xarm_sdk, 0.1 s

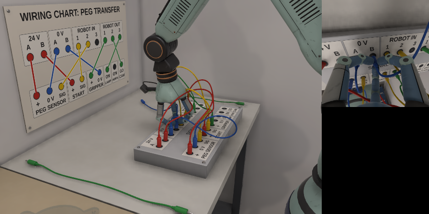R 388 -191 63, -13 -18 -97, -60 -77 22, 10, tips 0 -13 134, 11 7 133, -11 7 133. Base. Camera 139 612 436, 33 -87 -36, -94 -35 -1
arm.set_servo_cartesian([387.6, -190.9, 62.6, 167.1, -0.3, -38.2])
arm.set_gripper_position(60)
arm.move_thumb(0.0, -12.7, 133.7)
arm.move_index(11.1, 6.7, 133.3)
arm.move_middle(-11.4, 7.2, 133.3)
base.move(0.0, 0.0, 0.0)

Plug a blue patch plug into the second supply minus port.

arm.set_servo_cartesian([387.3, -191.4, 61.9, 167.2, -0.3, -38.1])
arm.set_gripper_position(0)
arm.move_thumb(0.0, -1.7, 126.1)
arm.move_index(-2.0, -0.9, 123.2)
arm.move_middle(1.1, -0.7, 123.2)
